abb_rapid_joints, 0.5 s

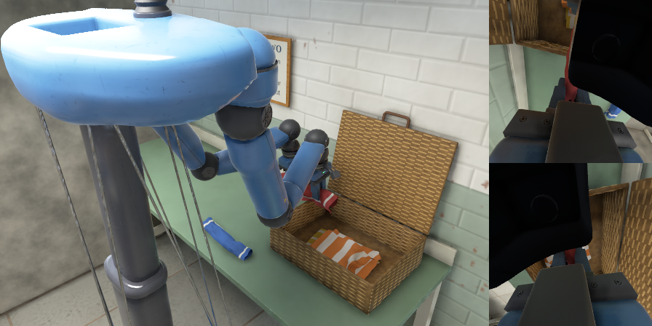R joints -16 18 93 -2 -104 -73, 552 -89 1032, 14 0 -99, 99 -3 14, 19. L joints -22 22 88 -3 -102 -70, 557 31 1032, 14 0 -99, -99 3 -14, 22. Torso joints 839. Base. Camera -414 -751 1772, 60 65 -47, 72 -69 -3
T_ROB_R: MoveAbsJ [-16.2,18.3,93.4,-2.5,-103.8,-72.8], vmax, fine, tool0;
T_ROB_R: g_MoveTo 19.0;
T_ROB_L: MoveAbsJ [-22.4,22.1,87.7,-2.9,-102.4,-69.9], vmax, fine, tool0;
T_ROB_L: g_MoveTo 22.0;
Set_torso [838.9];
Set_base [0.0,0.0,0.0];

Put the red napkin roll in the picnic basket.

T_ROB_R: MoveAbsJ [-16.3,18.3,93.4,-2.6,-103.7,-72.8], vmax, fine, tool0;
T_ROB_R: g_MoveTo 17.2;
T_ROB_L: MoveAbsJ [-22.2,22.1,87.6,-3.0,-102.3,-69.8], vmax, fine, tool0;
T_ROB_L: g_MoveTo 20.4;
Set_base [1.4,-19.4,-0.1];
